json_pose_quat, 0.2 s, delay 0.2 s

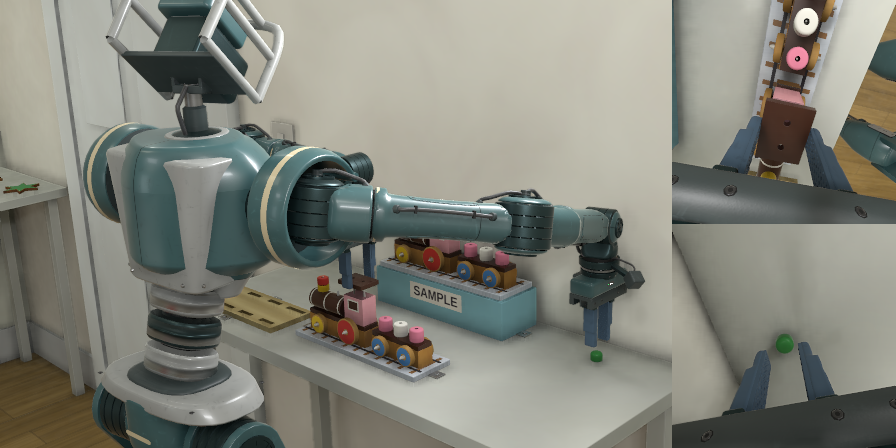R 551 -427 47, -1 0 -100, -99 10 1, 31. L 352 -36 142, 0 0 -100, -100 10 0, 47. Base. Camera -914 -1175 762, 70 66 -29, 67 -74 -6
{"right": {"position": [0.551, -0.427, 0.047], "rotation": [0.002, 0.671, -0.742, -0.001], "gripper": 0.031}, "left": {"position": [0.352, -0.036, 0.142], "rotation": [0.001, -0.672, 0.740, 0.000], "gripper": 0.047}, "base": [0.000, 0.000, 0.000]}

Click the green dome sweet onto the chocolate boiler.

{"right": {"position": [0.551, -0.427, 0.043]}, "left": {"position": [0.353, -0.037, 0.139], "rotation": [0.001, -0.672, 0.741, 0.000], "gripper": 0.044}}
